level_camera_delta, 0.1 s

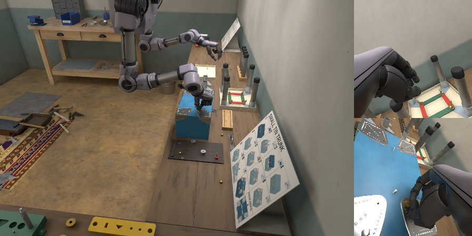R 128 667 1105, 0 100 0, 66 0 75, 0, tips 15 42 107, 21 48 108, 5 43 68, -11 40 60, -27 38 55. L 260 540 1536, 37 87 -33, -88 44 16, 7, tips 15 -36 124, 21 -58 126, 5 -58 125, -11 -40 66, -27 -38 60. Base. Camera 1623, 0 55 84, 100 0 0

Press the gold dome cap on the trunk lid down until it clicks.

R499496499500500500501t505516491i499485488m500500498r500501497l500501499 L499500500t500500500i500500500m500501500r500500500l500500500 B500500500
